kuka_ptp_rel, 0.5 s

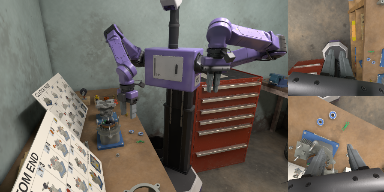R joints 129 5 44 89 -24 -70 82, 503 -24 157, 0 0 -100, 15 99 0, 53. L joints 155 68 46 112 -21 -124 -71, 420 330 318, 0 0 -100, 48 -88 0, 13. Torso joints 785. Base. Camera 1124 463 534, -79 -50 -34, -53 85 -1

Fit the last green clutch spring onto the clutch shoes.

R: PTP_REL {A1 -13.25, A2 -3.39, A3 4.83, A4 -2.29, A5 -14.91, A6 3.12, A7 -28.08}
L: PTP_REL {A1 0.18, A2 0.08, A3 -0.03, A4 0.06, A5 0.14, A6 -0.17, A7 0.12}
